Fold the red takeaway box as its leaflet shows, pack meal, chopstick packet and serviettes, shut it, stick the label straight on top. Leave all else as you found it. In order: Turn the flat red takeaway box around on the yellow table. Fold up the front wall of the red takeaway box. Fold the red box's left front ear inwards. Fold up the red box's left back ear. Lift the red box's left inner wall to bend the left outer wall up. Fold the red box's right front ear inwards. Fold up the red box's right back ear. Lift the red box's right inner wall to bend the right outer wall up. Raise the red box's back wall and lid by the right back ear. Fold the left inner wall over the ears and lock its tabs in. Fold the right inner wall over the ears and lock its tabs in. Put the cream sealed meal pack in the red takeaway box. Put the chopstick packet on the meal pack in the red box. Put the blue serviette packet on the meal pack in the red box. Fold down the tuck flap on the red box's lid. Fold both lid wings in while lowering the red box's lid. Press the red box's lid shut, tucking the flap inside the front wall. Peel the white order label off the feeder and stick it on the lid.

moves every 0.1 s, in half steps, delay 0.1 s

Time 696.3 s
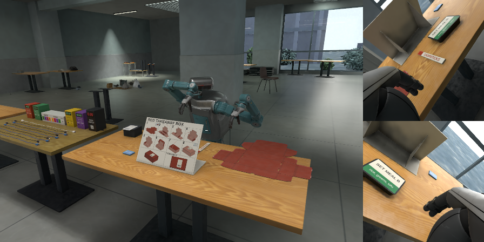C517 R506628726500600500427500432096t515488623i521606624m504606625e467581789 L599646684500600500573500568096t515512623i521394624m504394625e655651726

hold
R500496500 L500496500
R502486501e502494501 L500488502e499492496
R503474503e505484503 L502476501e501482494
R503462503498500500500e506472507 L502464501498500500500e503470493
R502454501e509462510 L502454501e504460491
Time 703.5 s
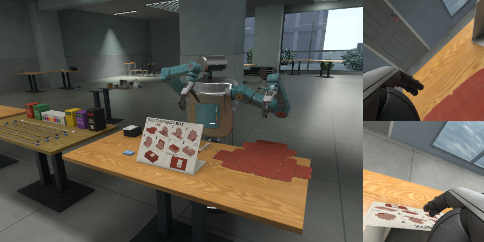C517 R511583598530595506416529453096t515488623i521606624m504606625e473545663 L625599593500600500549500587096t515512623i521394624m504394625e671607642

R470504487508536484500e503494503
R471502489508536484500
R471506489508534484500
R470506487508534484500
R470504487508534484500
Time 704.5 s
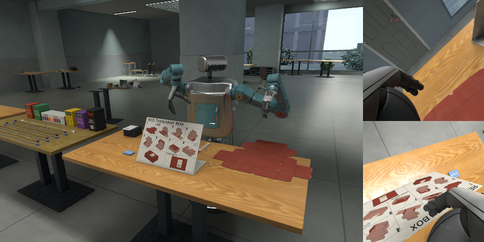C517 R497585591558581492420558516096t515488623i521606624m504606625e473550660 L625599593500600500549500587096t515512623i521394624m504394625e671607642

R482504492505524488500
R488504495504516493500
hold
R498500499
hold
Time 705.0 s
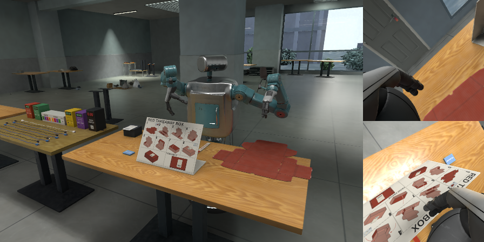C517 R493586590562577485429563531096t515488623i521606624m504606625e475553658 L625599593500600500549500587096t515512623i521394624m504394625e671607642

hold
B499500500
B494504500
R500500502500502500500 B485510500
B475517499
B465523499
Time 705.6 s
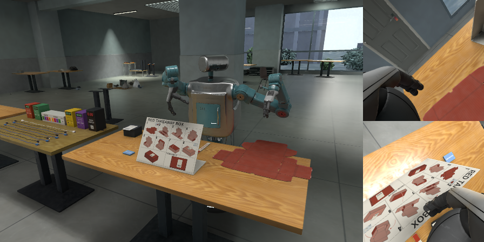C517 R497586592562577485429563531096t515488623i521606624m504606625e478553660 L629599595500600500549500587096t515512623i521394624m504394625e674607644

B457529499
B452532499
B449534499
B448535498
B450534498
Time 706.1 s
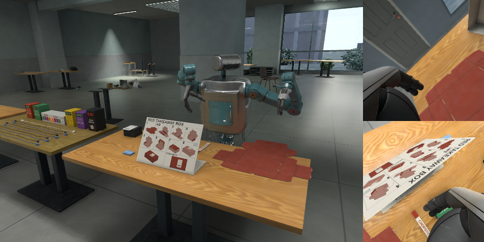C517 R524586606562577485429563531096t515488623i521606624m504606625e503553673 L656599608500600500550500587096t515512623i521394624m504394625e699607656

B454531499
B460526499
B468521499
B477515499
B487509500
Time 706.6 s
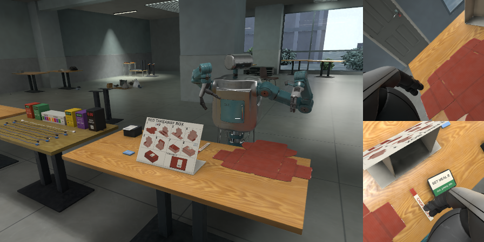C517 R548586618562577484429563532096t515488623i521606624m504606625e528553687 L680599620500600500550500587096t515512623i521394624m504394625e724607668

B497505500
B502510500
B503521500
B503534500
B503545501
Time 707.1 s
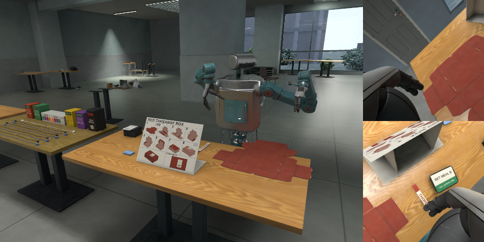C517 R554586616562577484430564532096t515488623i521606624m504606625e535553686 L686599617500600500550500587096t515512623i521394624m504394625e731607667

R503500497 B503553500
B504559500
B505563500
B505563500
B505561500
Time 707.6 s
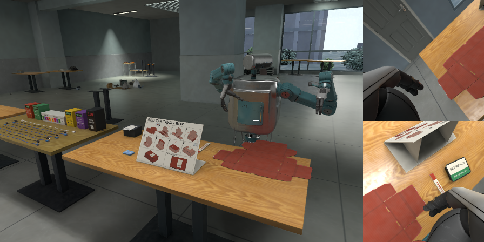C517 R581586598562577484429563532096t515488623i521606624m504606625e560553669 L713599599500600500550500587096t515512623i521394624m504394625e756607651

B504557500
B504551500
B503542500
B503532500
B502521500
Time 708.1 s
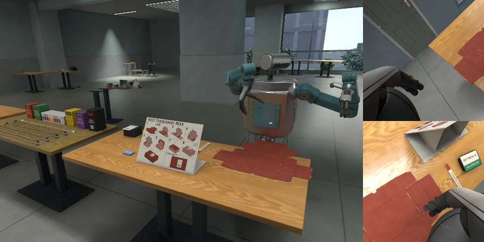C517 R604586581562577485429563532096t515488623i521606624m504606625e585553652 L737599583500600500550500587096t515512623i521394624m504394625e781607634

hold
hold
hold
hold
hold
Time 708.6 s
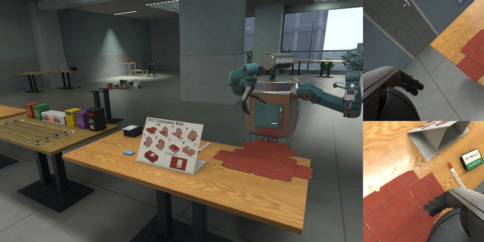C517 R606586580562577484430563532096t515488623i521606624m504606625e589553649 L739599582500600500550500587096t515512623i521394624m504394625e785607631

hold
hold
hold
Lt514491502i501494498m500497500
Lt545464498i502482491m500486497
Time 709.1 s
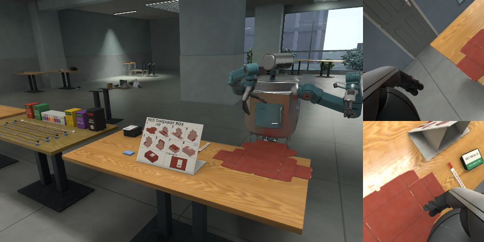C517 R607586580562577484429563532096t515488623i521606624m504606625e589553649 L739599582500600500550500587096t516512623i521394624m504394625e785607631

Lt559434481i504473484m500477494
Lt540414461i504470477m500466485
Lt501419454i503481483m500472484
Lt479447469i502491491m500479484
Lt481476486m500490491
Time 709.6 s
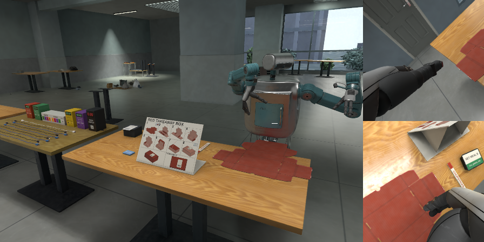C517 R607586580562577484429563532096t515488623i521606624m504606625e589553649 L739599582500600500550500587039t574412583i526360601m504355610e785607631

Lt493496499i497508508m500502502
Lt495511508i491536524m499535520
Lt489526513i490568527m500585511
Lt478538508i495577515m502594474
Lt468544496i500558501m503566450
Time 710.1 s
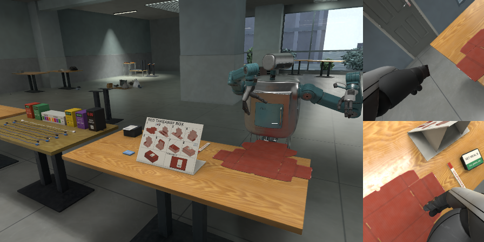C517 R607586580562577484429563532096t515488623i521606624m504606625e589553649 L739599582500600500550500587000t551416588i516408628m503413624e785607631

Lt476531493i501529496
Lt486518496
Lt493507498i500504499
Lt497502498i500503499
Lt498502499i500503499m500500499
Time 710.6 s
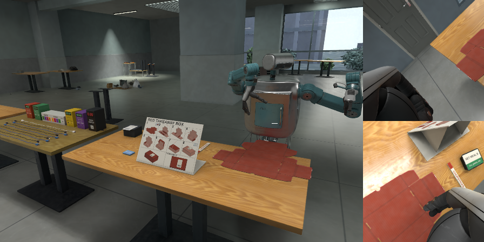C517 R607586580562577484429563532096t515488623i521606624m504606625e589553649 L739599582500600500550500587000t523454582i517450625m506457575e785607631

L498504499500500502500t499501499
L495508495501500504500t499501499
L492512492503498505500e495510497
L487516491503498505500e493514496
L485518487504498507500e490518494
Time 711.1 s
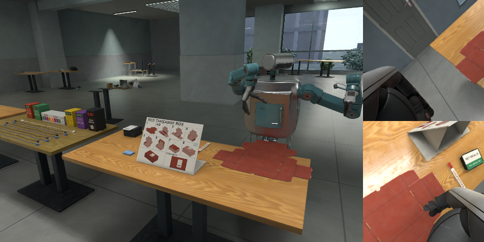C517 R607586580562577484429563532096t515488623i521606624m504606625e589553649 L737601580497600501549500587000t521456580i517452624m506457574e784608631

L480522484504498509500e488520493
L475526483507498513500e486524491
L469532481507498513500e482528492
L462534480507498513500e479530491
L456536480508498515500e476532487
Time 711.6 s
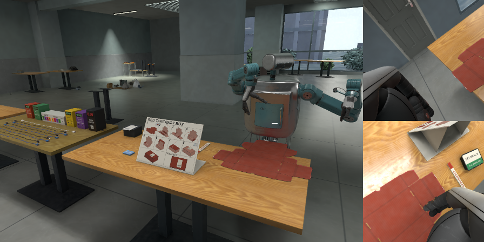C517 R607586580562577484429563532096t515488623i521606624m504606625e589553649 L730608576487599507548500588000t521456580i517452624m506457574e781614628

L448538480508500517500e472534486
L439538477508500517500e469534483
L431538479508502517500e464534480
L422540484508504517500e460536477
L410538486508506517500e455536476
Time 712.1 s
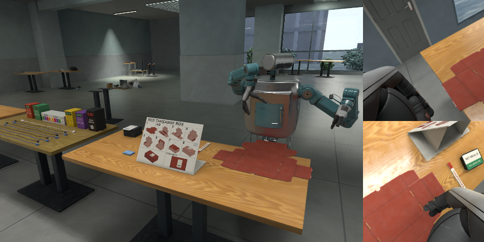C517 R607586580562577484429563532096t515488623i521606624m504606625e589553649 L714618571473595515548500587000t521456580i517452624m506457574e773622624

L401534489508506517500e450534473
L392532495508508517500e446532472
L385528503506512515500e442530471
L377524509503514514500
L370518517503514514500
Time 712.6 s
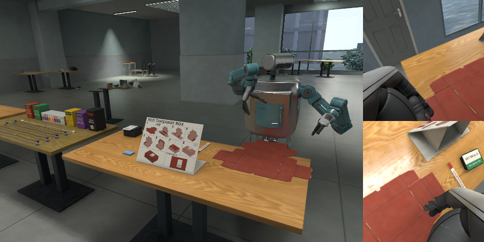C517 R607586580562577484429563532096t515488623i521606624m504606625e589553649 L686626570463589524556501583000t521456580i517452624m506457574e760630616

L369512527501516512500
L367508538498520511500e432510465
L366504548498522509500e434502464
L369502556496522507500e432498465
L374500565494522508500e431494467
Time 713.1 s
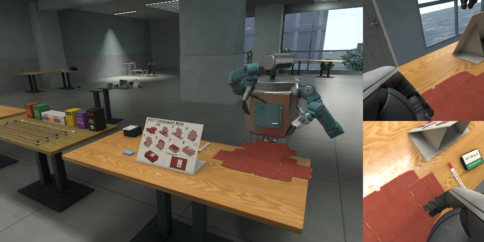C517 R607586580562577484429563532096t515488623i521606624m504606625e589553649 L650629580460586532569506572000t521456580i517452624m506457574e742633606

L380500576491524506500e431490469
L390500582489526505500e431484469
L401502585486526503500e433478471
L412506589484526502500e436474474
L423510590484526502500e439472477
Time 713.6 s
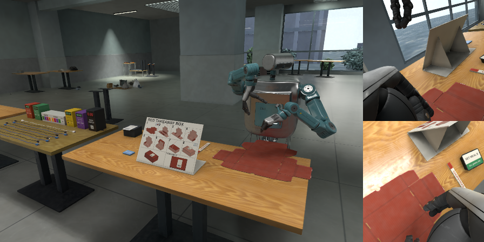C517 R607586580562577484429563532096t515488623i521606624m504606625e589553649 L621629600465588531583514554000t521456580i517452624m506457574e723629598

L435516588484524500500e442470479
L446522585481524498500e446466480
L455524581481524498500e449464483
L466528574481524498500e454464486
L476532565481522496500e458466487
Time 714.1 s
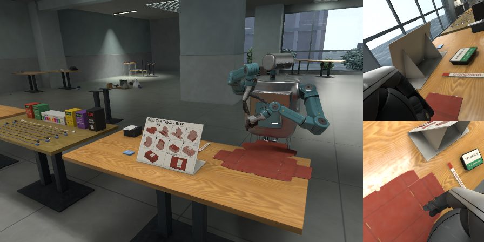C517 R607586580562577484429563532096t515488623i521606624m504606625e589553649 L606635623472593523593520530000t521456580i517452624m506457574e707621592

L484536555481520496500e462466488
L489536548481518496500e465466492
L495536540483518496500e470468493
L500534533485516497500e474470494
L502534526487514497500e476474495
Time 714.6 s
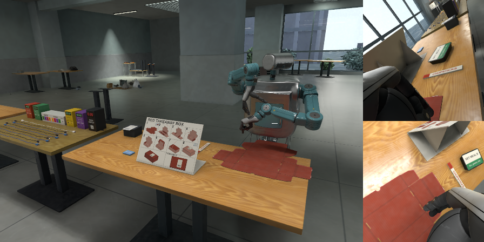C517 R607586580562577484429563532096t515488623i521606624m504606625e589553649 L603644636479597511597520510000t521456580i517452624m506457574e697612590

L503530520487512497500e479476497
L503526514489510496500e483478498
L504520509491508496500e487482499
L505516505493506497500e489486498
L503512503496504499500e493490497
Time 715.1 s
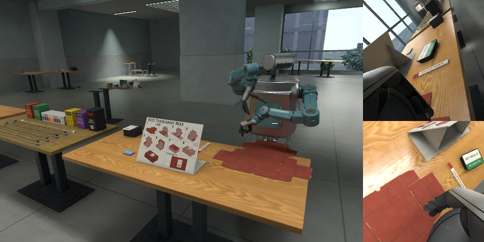C517 R607586580562577484429563532096t515488623i521606624m504606625e589553649 L604651639482598502598518499000t521456580i517452624m506457574e692606589

L501506504498504499500
L500502502
hold
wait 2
Rt505503501i500503499
Rt534524501i501513494m500508499
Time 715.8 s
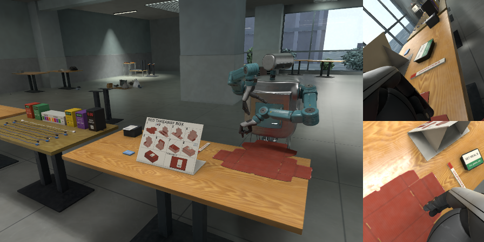C517 R607586580562577484429563532096t515488623i521606624m504606625e589553649 L605653640483599501598517496000t521456580i517452624m506457574e691604588

Rt557554489i503522488m500522494
Rt552580468i505531477m500535486
Rt514588454m500532484
Rt484566462m500521486
Ri501507493m500512489
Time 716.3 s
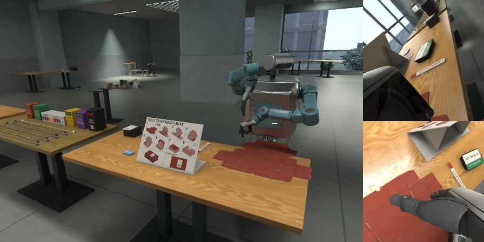C517 R607586580562577484429563532055t581568595i525635606m504641613e589553649 L605653640483599501598517496000t521456580i517452624m506457574e691604588

Rt487510497i499501499m500505495
Rt496495505i494479515m500482512
Rt494480511i491445527m500433520
Rt485467511i493422520m501401489
Rt473458502i498431505m502420459
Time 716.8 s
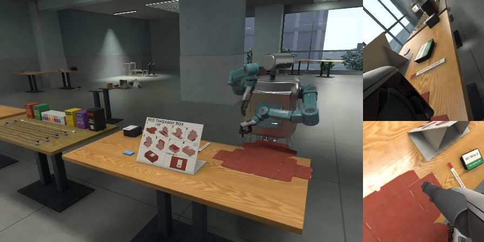C517 R607586580562577484429563532011t556594583i520616619m504625621e589553649 L605653640483599501598517496000t521456580i517452624m506457574e691604588

Rt471462493i500461497m500461453
Ri501486497m500492476
Rt490489497i500497499m501498492
Rt496497498i500495499m501499497
R502500500t498498499i500497499
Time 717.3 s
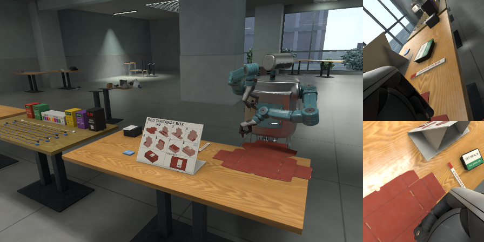C517 R607586580562577484429563532000t523547581i517551625m505545577e589553649 L605653640483599501598517496000t521456580i517452624m506457574e691604588

R507504496499500496500
R519510491498500490500
R530518487494498483500
R545524481492498475500e485516499
R556528476492500465500e489520496
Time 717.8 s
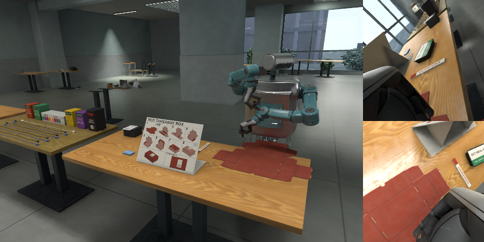C517 R611588578567572483434569530000t521545580i517548624m506544575e588555648 L605653640483599501598517496000t521456580i517452624m506457574e691604588

R570526475490502457500
R582524474490506451500
R589516475492510442500e480542494
R591508474497516435500e480542501
R589496475501522428500e477554499
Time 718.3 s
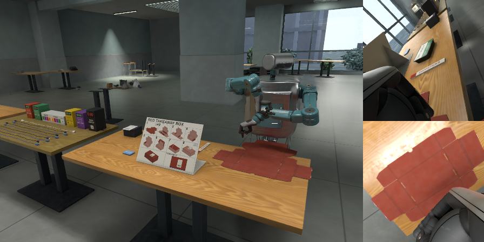C517 R631593571589539476467591525000t521545580i517548624m506544575e584563647 L605653640483599501598517496000t521456580i517452624m506457574e691604589

R582486474508528422500e476560504
R569478471515534416500e475562506
R550476468525542414500e475566508
R526480463535546414500e476572512
R503492460545550413500e477574516
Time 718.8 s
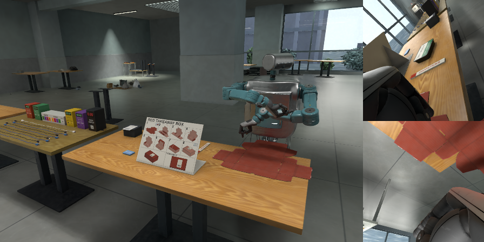C517 R650587563584478450541585533000t521545580i517548624m506544575e579578648 L605653640483599501598517496000t521456580i517452624m506457574e691604588

R484514457556552415500e480574519
R466540459567552418500e483574523
R454568464576552422500e486576526
R448596473583550427500e487574530
R444622489589548434500e489570531
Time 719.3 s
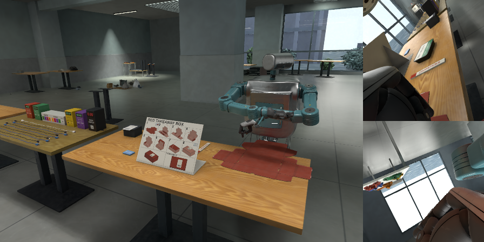C517 R643593550526476407596512524000t521545580i517548624m506544575e574597653 L605653640483599501598517496000t521456580i517452624m506457574e691604589

R444636505590544439500e490564535
R441638520590542446500e490558537
R444630532585536453500e490550535
R446612540577528459500e489540533
R449590545569522463500e491532531
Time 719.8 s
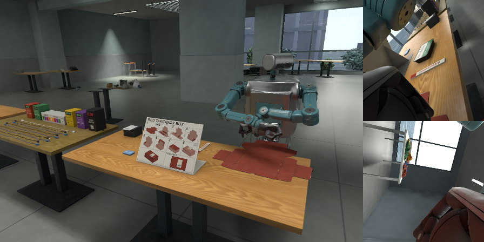C517 R627630553494550414587460471000t521545580i517548624m506544575e571613662 L605653640483599501598517496000t521456580i517452624m506457574e691604589

R453570546560516465500e490526529
R462554546552510469500e491522525
R469540544544506471500e493518522
R477528542537502473500e492514520
R485520541531500476500e494512518
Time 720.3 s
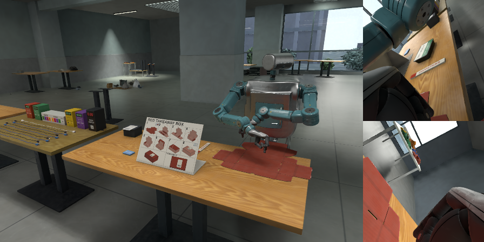C517 R616649566506587451568461439000t521545580i517548624m506544575e569620670 L605653640483599501598517496000t521456580i517452624m506457574e691604589

R492514535526498479500e495510514
R494508528519498483500e496508511
R495504522513498487500
R497500515508498492500
hold
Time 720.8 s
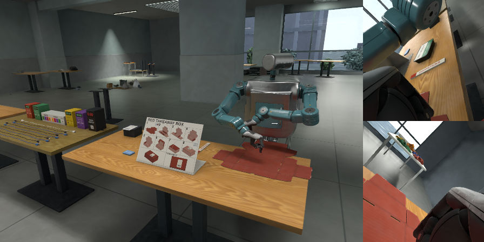C517 R614653576523593470562462431000t521545580i517548624m506544575e567623673 L605653640483599501598517496000t521456580i517452624m506457574e691604589

hold
hold
R503510503502498501500 L500510500
R504520507505498503500 L500522500
R507538511508496506500 L502538500
R510550514511496512500 L502552500
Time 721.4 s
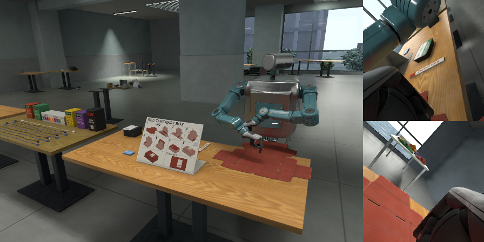C517 R615655578524594474563465431000t521545580i517548624m506544575e567623674 L605655640483599501598517496000t521456580i517452624m506457574e691606589

R512558516513494513500 L502560500
R510556516513494511500 L500560500
R507548513508496508500 L500552500e505526511
R506536509505498505500 L500540500e502518510
R503526503 L500528500e504514507
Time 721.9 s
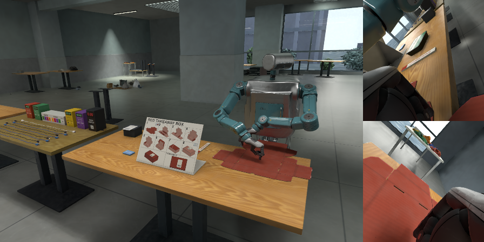C517 R617669582516597484569478431000t521545580i517548624m506544575e570625672 L605669640483599501598517496000t521456580i517452624m506457574e693614592

R500520500 L502522501e503512505
R500514500 L500514500
R498510500 L500508498
Li500499500
hold
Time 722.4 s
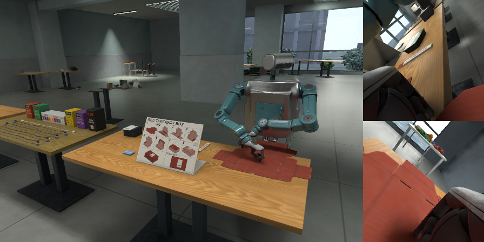C517 R617673582515598485569479431000t521545580i517547624m506544575e572626672 L605674640482598501598518496000t521456580i517453624m506457574e694617593

Li500499500
hold
hold
L503506495
L506506492
L513504485
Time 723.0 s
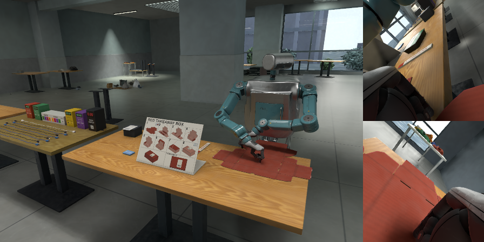C517 R617673582515598485569479431000t521545580i517548624m506544575e572626672 L605674640482598501598518496000t521456580i517452624m506457574e694617593

R500504500 L516504480
L518502479
R498504500 L518502481500498498500i500501500
R497504497 L523502484500496498500
R494504493 L529500485500494498500i500502499
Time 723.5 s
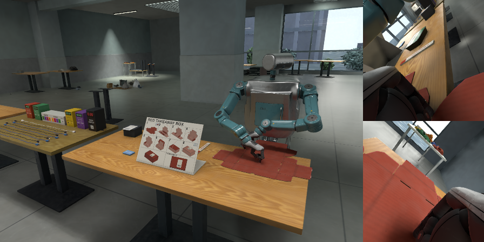C517 R617673582515598485569479431000t521545580i517548624m506544575e572626672 L609674636483598501598517497000t521456580i517451625m506457574e698616591

R491502488 L539500484499492496500
R490502486 L548502485499492496500
R488502482i499500500 L555502481501490496500i500502499e547494489
R487504480 L558502474501490494500
R488504482 L559504470501490494500i501504499
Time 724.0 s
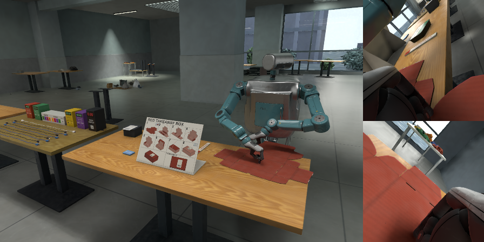C517 R615673579515598485569479431000t521545580i517548625m506544575e573625670 L621673631485599500599515504000t521456580i517451624m506457574e708616589

R490502484 L560504469501488494500
R491502488 L562504467501488494500i501506498
R494502491 L562504465501488494500i501507497e560484494
L562502465499490496500i501508497e561480496
R496502499 L562502465499490496500i501507497
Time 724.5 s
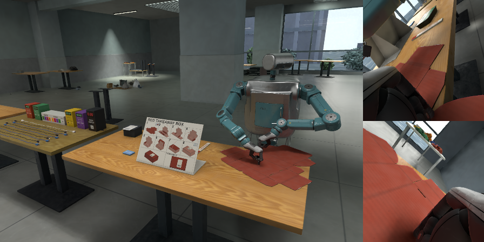C517 R613673575515598485569479431000t521545580i517549625m506544575e575624667 L636673623490599499598510514000t521456580i518456623m506457574e724613587

R498502500i500498499 L559502463501488494500
R499502502 L557502462503488493500i500503498
R501504504 L554500458501490496500i500502499
R501504506i500498499 L551500457501490496500i500501500
R502504508i500499500 L549500453499490496500i500501500e549468507
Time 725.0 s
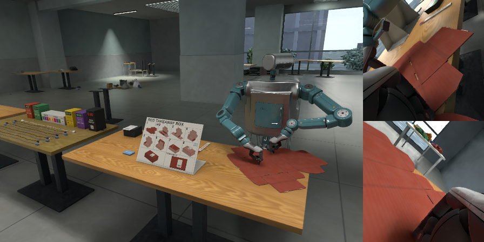C517 R613673576515598485569479431000t521545580i517548624m506544575e575624667 L652674613494600499597507524000t521456580i519460621m506457574e740608588

R502504508 L546500450500488498500
R504504507i500498499 L543502447500488500500i499498500
R504504509i500499499 L539502448500490500500i499498500
R504504509i500499499 L534502445500490498500i499497500
R504504509i499502500 L529504442500488498500i499496501
